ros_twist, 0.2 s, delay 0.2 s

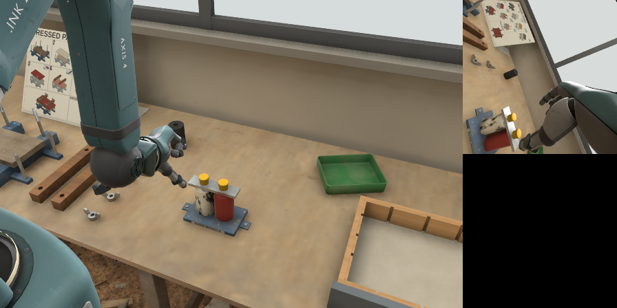R 504 44 225, 48 -22 -85, 83 45 35, 51, tips 15 2 125, 15 91 126, 6 44 74. Camera -24 -341 737, 71 36 -61, 44 -90 -2

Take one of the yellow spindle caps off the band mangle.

twist: {linear: {x: 0.058, y: 0.020, z: 0.021}, angular: {x: -0.54, y: -0.01, z: 0.38}}
gripper: {position: 0.053}
thumb: {thumb_x: 0.000, thumb_y: 0.000, thumb_z: 0.000}
index: {index_x: 0.000, index_y: 0.000, index_z: 0.000}
middle: {middle_x: 0.000, middle_y: 0.000, middle_z: 0.000}
